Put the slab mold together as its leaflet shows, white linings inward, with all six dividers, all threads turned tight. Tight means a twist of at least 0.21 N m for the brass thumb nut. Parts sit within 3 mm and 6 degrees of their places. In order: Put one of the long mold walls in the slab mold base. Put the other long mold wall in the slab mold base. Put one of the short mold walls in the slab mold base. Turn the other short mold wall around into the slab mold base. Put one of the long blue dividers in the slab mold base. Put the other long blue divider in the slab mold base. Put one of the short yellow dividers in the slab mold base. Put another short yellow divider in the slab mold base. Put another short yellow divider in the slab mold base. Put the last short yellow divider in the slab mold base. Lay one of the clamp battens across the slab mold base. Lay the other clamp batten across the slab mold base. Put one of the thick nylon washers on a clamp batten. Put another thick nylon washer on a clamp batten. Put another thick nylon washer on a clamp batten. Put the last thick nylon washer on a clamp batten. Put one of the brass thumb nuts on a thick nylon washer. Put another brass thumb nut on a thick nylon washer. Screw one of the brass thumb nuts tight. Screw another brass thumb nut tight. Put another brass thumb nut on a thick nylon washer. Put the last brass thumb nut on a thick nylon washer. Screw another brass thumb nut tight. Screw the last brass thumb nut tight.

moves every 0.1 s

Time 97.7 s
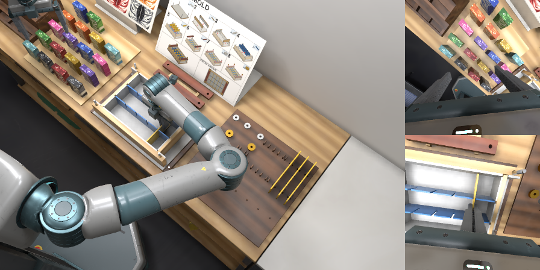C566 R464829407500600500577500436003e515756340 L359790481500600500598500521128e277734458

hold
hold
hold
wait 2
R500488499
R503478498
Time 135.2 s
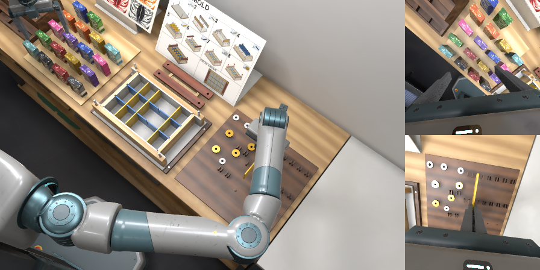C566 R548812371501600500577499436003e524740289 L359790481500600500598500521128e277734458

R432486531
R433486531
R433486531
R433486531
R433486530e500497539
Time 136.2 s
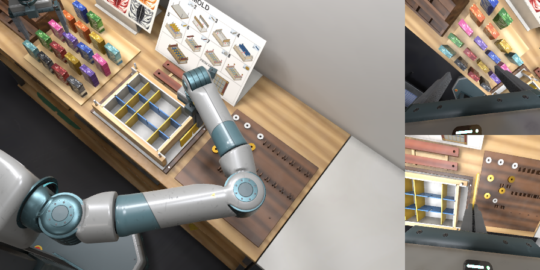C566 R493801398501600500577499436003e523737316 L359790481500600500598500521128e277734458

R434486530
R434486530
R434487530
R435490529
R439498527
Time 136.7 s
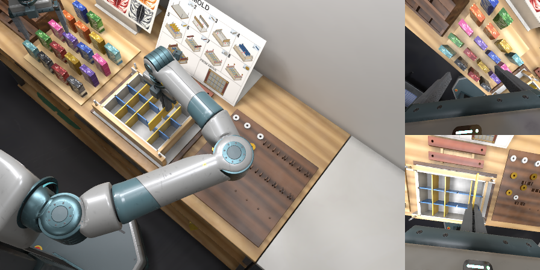C566 R469797409501600500577499436003e517735339 L359790481500600500598500521128e277734458

R446510523e478505549
R460523517e482510536
R474532511
R487533505
R494529501
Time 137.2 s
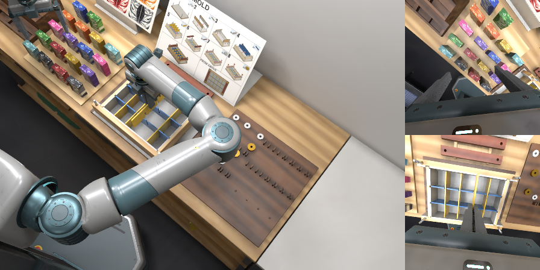C566 R453806416500600500577499436003e510739353 L359790481500600500598500521128e277734458

R498519499
hold
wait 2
R500499499
hold
hold
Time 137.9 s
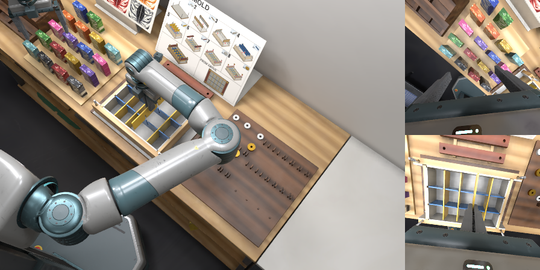C566 R453810416500600500577500436003e510742353 L359790481500600500598500521128e277734458

hold
R501499498
hold
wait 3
R500501499
R501503499
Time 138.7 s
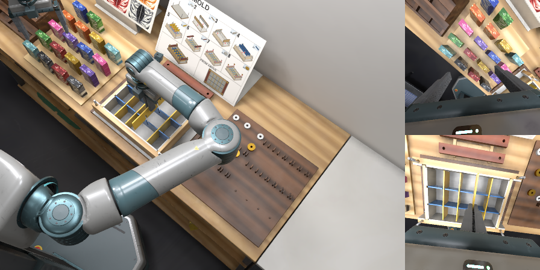C566 R453810416500600500577500436003e510742353 L359790481500600500598500521128e277734458

R501505498
R501506498
R500507498
R500507499
R500507499
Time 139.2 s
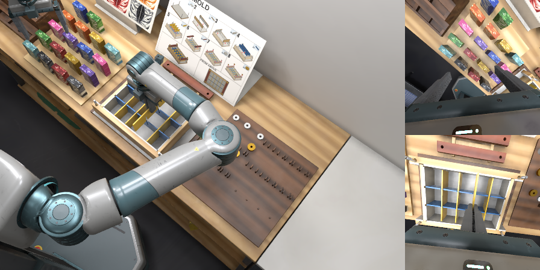C566 R453813416500600500577500436003e510744353 L359790481500600500598500521128e277734458

R500506499
R500506499
R500507499
R500507499
R500507499
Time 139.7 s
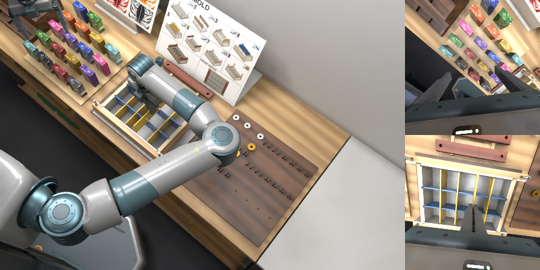C566 R454816416500600500577500436003e510745353 L359790481500600500598500521128e277734458

R500507499
R500507499
R500507499
R500506499
R500507498
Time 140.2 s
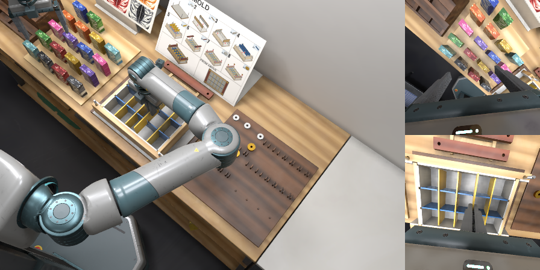C566 R454819416500600500577500436003e510747353 L359790481500600500598500521128e277734458

R500507498
R500507498
R500507499
R500507499
R500507499
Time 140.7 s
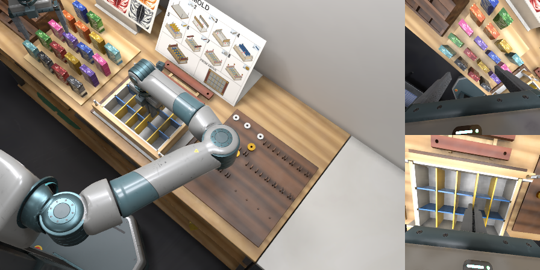C566 R454822416500600500577500436003e510749353 L359790481500600500598500521128e277734458

R500506499
R500506499
R499506499
R499507499
R499507499
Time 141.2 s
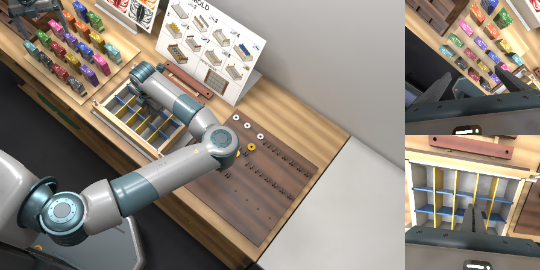C566 R454825416500600500577500436003e510751352 L359790481500600500598500521128e277734458

R500507499
R500507499
R500507499
R500506499
hold
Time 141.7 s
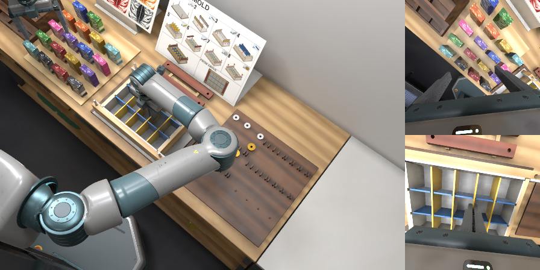C566 R453828416500600500577500436003e509753352 L359790481500600500598500521128e277734458

hold
hold
R500501498500500500515
hold
hold
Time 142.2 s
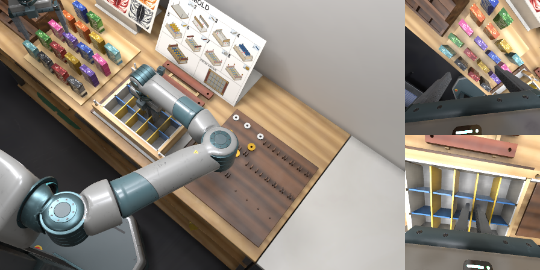C566 R453829416500600500577500436018e509753352 L359790481500600500598500521128e277734458

R500499499
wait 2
R500488499
R501477501500498500500
R506466509500488500500
R512464519500476500525e498475509
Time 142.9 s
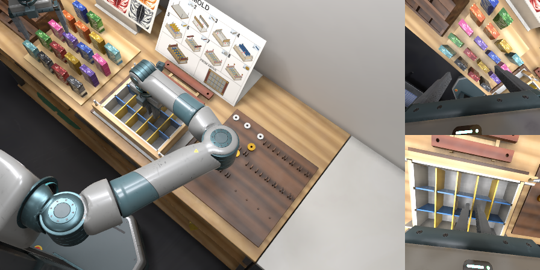C566 R454824417500600500579500438018e510750353 L359790481500600500598500521128e277734458

R517471529500464500500
R521481535500457500500
R523489538500453500500
R524493539500451500500
R525493540501450500500
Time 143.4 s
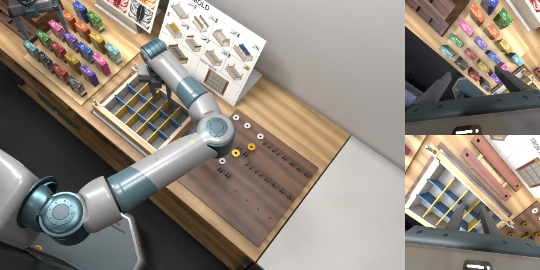C566 R462816431500600499600500490043e507744358 L359790481500600500598500521128e277734458

R525493539501450500500
R525493539501450500500
R524495539501450499500
R523504537501453499500
R520513533501458499500
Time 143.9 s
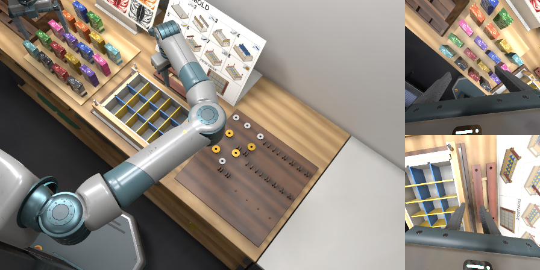C566 R473815448500600499579501561043e501742367 L359790481500600500598500521128e277734458

R515522523501470500500
R509524513501482500500
R504518505
R501510500501497499500
hold
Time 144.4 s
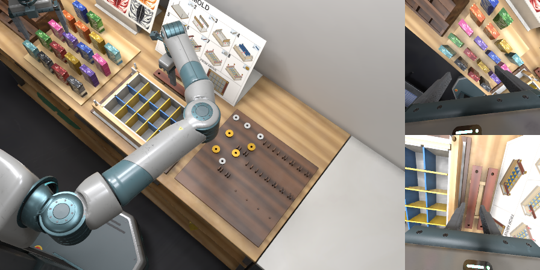C566 R476822453500600500564500576043e498746371 L359790481500600500598500521128e277734458

hold
hold
R500506499
R500514499
R500525499
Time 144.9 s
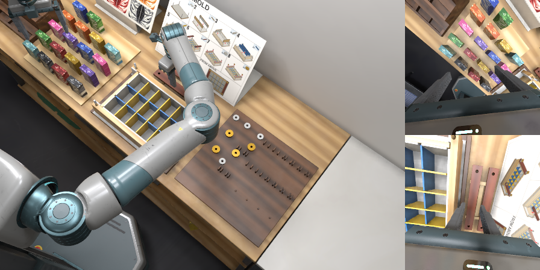C566 R476825453500600500564500577043e497747371 L359790481500600500598500521128e277734458

R500533499
R500535498
R500532498
R500524498
R500518498
